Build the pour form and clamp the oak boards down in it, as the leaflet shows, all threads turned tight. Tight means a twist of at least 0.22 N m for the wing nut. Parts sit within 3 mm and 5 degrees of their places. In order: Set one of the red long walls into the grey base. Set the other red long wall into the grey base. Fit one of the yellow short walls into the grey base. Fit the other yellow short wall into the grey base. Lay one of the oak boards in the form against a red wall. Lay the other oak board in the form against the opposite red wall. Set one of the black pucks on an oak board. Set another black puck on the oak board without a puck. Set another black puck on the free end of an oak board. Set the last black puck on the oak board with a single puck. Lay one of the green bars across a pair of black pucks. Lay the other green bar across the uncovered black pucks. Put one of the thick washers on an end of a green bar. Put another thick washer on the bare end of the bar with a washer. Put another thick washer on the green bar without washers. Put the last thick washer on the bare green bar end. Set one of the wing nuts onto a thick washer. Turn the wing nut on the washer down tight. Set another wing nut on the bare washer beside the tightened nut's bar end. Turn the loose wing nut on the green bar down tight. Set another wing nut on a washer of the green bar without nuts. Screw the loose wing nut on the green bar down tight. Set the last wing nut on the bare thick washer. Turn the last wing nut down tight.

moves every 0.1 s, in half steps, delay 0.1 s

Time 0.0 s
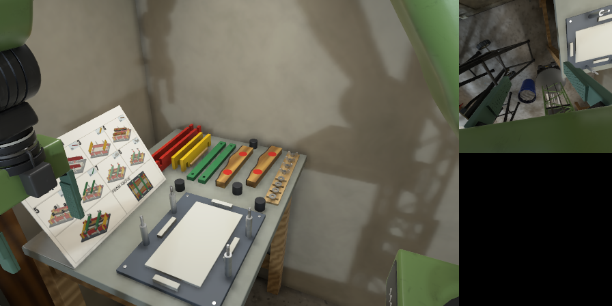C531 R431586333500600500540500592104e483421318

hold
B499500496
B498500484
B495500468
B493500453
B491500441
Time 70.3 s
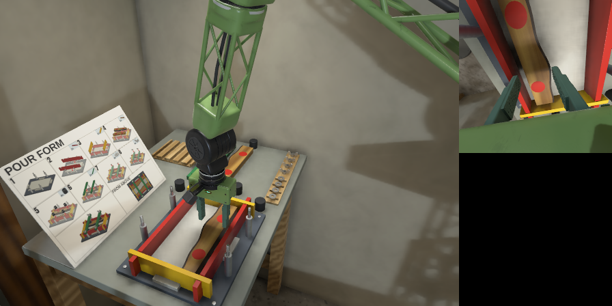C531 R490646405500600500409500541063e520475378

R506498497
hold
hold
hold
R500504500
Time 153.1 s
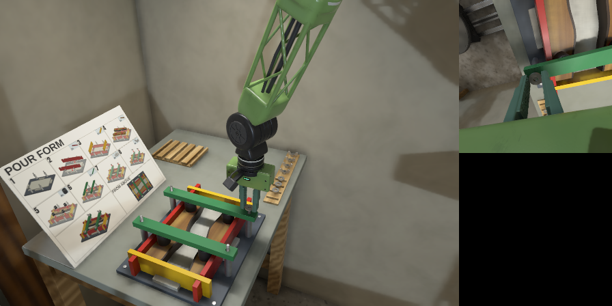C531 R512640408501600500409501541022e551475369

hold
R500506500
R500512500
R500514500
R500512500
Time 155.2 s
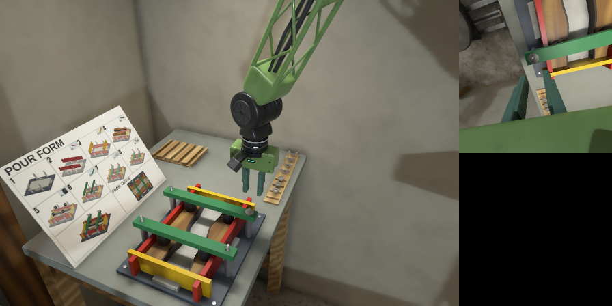C531 R517628417500600500409500541030e559468370

R544522591
R544532591
R544534591
R544534591
R544534591
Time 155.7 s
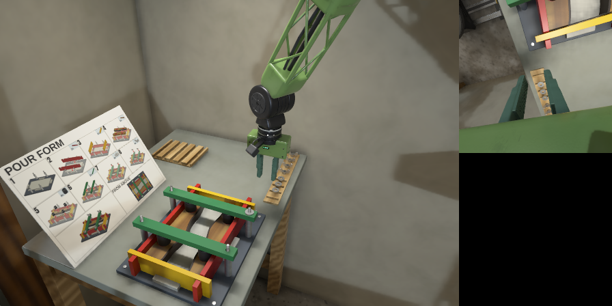C531 R528636441500600500409501541032e568479386

R545534589
R544534591
R544534591
R543536589
R538544577
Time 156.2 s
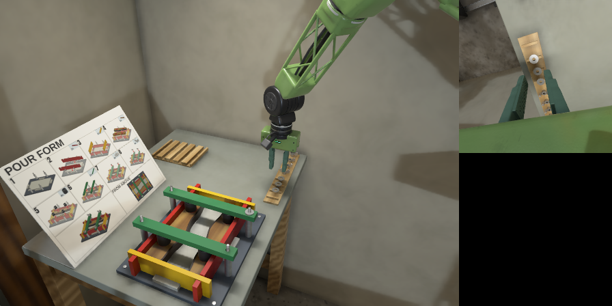C531 R541646467500600499409501540032e577493401

R532552562
R518548538
R506538517
R500520502
hold
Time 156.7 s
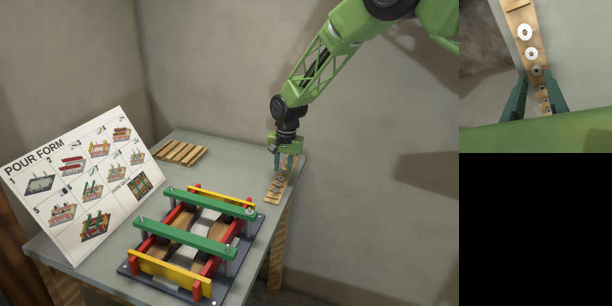C531 R545656474500600500409501540032e580505407

hold
R500498500
hold
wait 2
R500510502500500502496
R498522504
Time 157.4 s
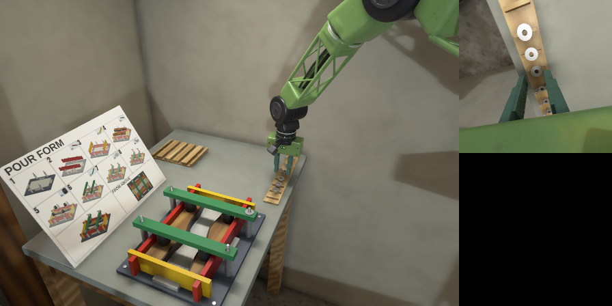C531 R545656474500600500409500540029e580505407

R498528504
R498526500
R500522500
R500520500
hold
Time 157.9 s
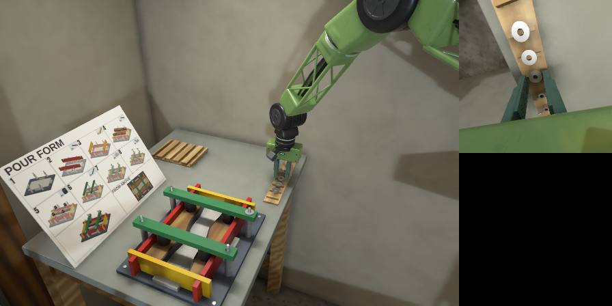C531 R544662475500600500409500541028e579510409

hold
R500502500
R500502500500500500472
hold
hold
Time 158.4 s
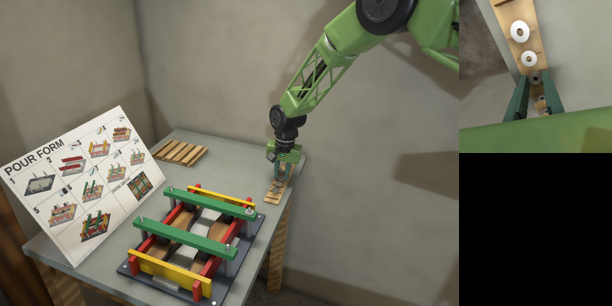C531 R544663475500600500409500541023e579510409

hold
hold
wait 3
R498484500
R494466497
R473446487
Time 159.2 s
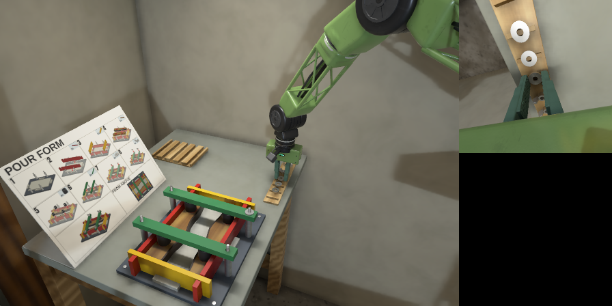C531 R544661475500600500409500541022e579508408

R448442474
R425450464
R412460458
R404468455
R402468453
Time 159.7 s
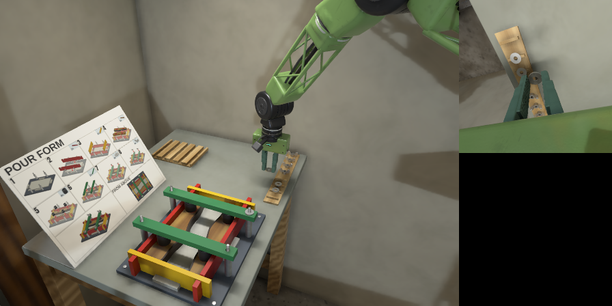C531 R527648466500600500409500541022e568500398

R402466453500500500500
R404466455
R404466453
R404466453
R402466453
